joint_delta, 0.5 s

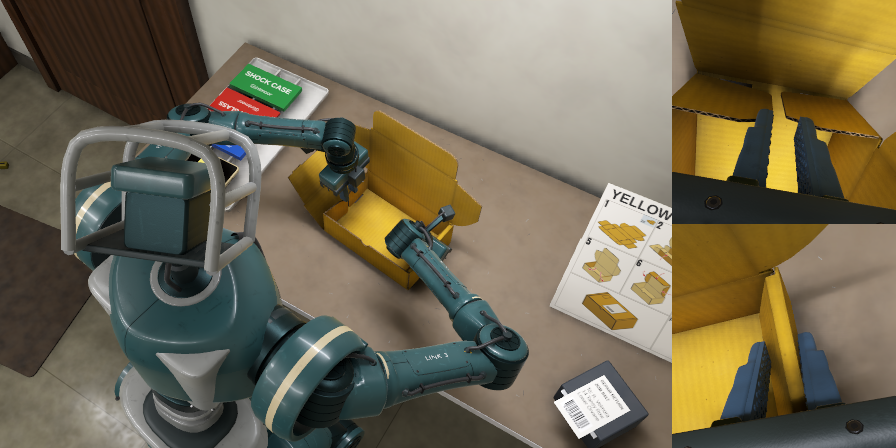R joints 65 33 -92 101 32 -70 -99, 525 -113 47, 56 0 -83, -1 -100 -1, 23. L joints 66 28 -77 89 65 -88 -32, 501 109 76, 9 -1 -100, 100 -1 9, 19. Torso joints 382. Base. Camera -171 -498 1366, 39 37 -84, 65 -76 -4

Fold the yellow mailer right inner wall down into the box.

R504511501507505498494487 L496499497494500503497502 B500500500
